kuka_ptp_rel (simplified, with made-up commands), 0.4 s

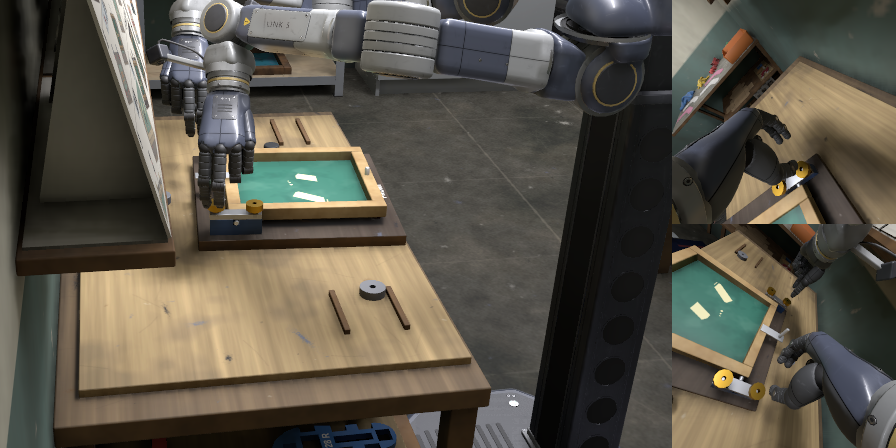R joints 31 79 -66 59 98 -83 -55, 591 -137 111, 0 0 -100, 18 98 0, 36, tips 16 21 125, 23 72 125, 7 73 125, -10 40 66, -21 39 59. L joints 4 101 -107 56 79 -105 127, 592 124 112, 0 0 -100, -18 -98 0, 35, tips 16 -23 124, 24 -73 125, 6 -72 125, -10 -40 66, -22 -39 59. Torso joints 507. Base. Camera 735 1411 727, -22 -86 -46, -97 22 5

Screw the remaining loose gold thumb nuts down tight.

R: PTP_REL {A1 1.24, A2 -0.64, A3 -0.02, A4 1.24, A5 -0.16, A6 -0.15, A7 -0.10}
R: GRIP(36.0)
L: PTP_REL {A1 -0.67, A2 -0.33, A3 0.04, A4 -0.27, A5 -0.09, A6 -0.18, A7 0.45}
L: GRIP(35.8)
